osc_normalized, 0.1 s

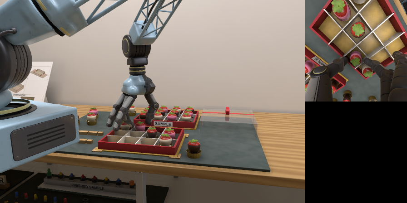R 583 20 71, 1 -1 -100, -90 43 -2, 47, tips 0 -36 176, 30 109 169, 0 34 179, -30 109 168. Camera -206 -567 353, 81 54 -21, 55 -83 -2

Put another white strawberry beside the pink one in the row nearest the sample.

[0.057, 0.056, 0.050, 0.000, 0.000, 0.000, 0.27, 0.000, 0.000, 0.000, 0.000, 0.006, -0.011, 0.000, 0.000, 0.000, 0.000, 0.012, -0.005]
